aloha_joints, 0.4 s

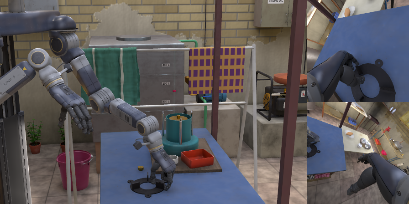R joints 54 57 -66 120 40 -98 40, 463 -205 331, 0 0 -100, 100 0 0, 96, tips 15 -12 123, 21 106 124, 4 106 125, -13 107 122, -28 104 102. L joints 2 40 -30 41 11 -55 19, 607 110 21, -22 1 -97, -97 4 22, 27, tips 15 -18 124, 15 -75 125, 6 -43 73, -10 -41 63, -22 -40 58. Torso joints 714. Base. Camera 1268 -1162 735, -46 85 -26, 88 48 -1
[0.028, 0.700, -0.518, 0.717, 0.196, -0.957, 0.328, 0.28, 0.015, -0.018, 0.124, 0.015, -0.075, 0.125, 0.006, -0.043, 0.073, -0.010, -0.041, 0.063, -0.022, -0.040, 0.058, 0.945, 0.988, -1.150, 2.091, 0.691, -1.717, 0.707, 1.00, 0.015, -0.012, 0.123, 0.021, 0.106, 0.124, 0.004, 0.106, 0.125, -0.013, 0.107, 0.122, -0.028, 0.104, 0.102, 0.714, 0.000, 0.000, 0.000]

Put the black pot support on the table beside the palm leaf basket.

[0.054, 0.702, -0.555, 0.764, 0.214, -0.997, 0.338, 0.29, 0.016, -0.018, 0.124, 0.015, -0.078, 0.125, 0.007, -0.044, 0.073, -0.010, -0.040, 0.066, -0.022, -0.040, 0.059, 0.945, 0.988, -1.150, 2.091, 0.691, -1.717, 0.707, 1.00, 0.015, -0.012, 0.123, 0.021, 0.106, 0.124, 0.004, 0.106, 0.125, -0.013, 0.107, 0.122, -0.028, 0.104, 0.102, 0.714, 0.000, 0.000, 0.000]
